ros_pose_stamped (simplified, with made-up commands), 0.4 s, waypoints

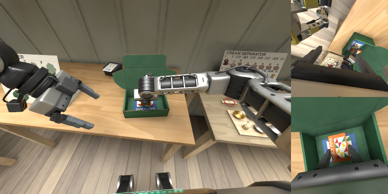R 478 -24 86, 47 0 -88, -1 -100 0, 54. L 308 158 249, 6 -50 -86, 99 12 0, 106. Base. Head -3 48. Camera 119 -4 507, 67 -4 -74, -5 -100 0
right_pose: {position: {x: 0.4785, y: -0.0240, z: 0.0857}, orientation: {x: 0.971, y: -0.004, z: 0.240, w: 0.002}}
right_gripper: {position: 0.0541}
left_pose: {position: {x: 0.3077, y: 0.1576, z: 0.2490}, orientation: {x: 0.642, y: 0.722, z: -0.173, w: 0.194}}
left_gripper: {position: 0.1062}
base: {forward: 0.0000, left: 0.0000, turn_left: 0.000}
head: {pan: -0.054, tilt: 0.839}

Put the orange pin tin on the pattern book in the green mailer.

right_pose: {position: {x: 0.4785, y: -0.0237, z: 0.0496}, orientation: {x: 0.971, y: -0.003, z: 0.241, w: 0.001}}
right_gripper: {position: 0.0453}
left_pose: {position: {x: 0.3076, y: 0.1576, z: 0.2488}, orientation: {x: 0.642, y: 0.721, z: -0.173, w: 0.195}}
base: {forward: -0.0001, left: 0.0000, turn_left: 0.000}
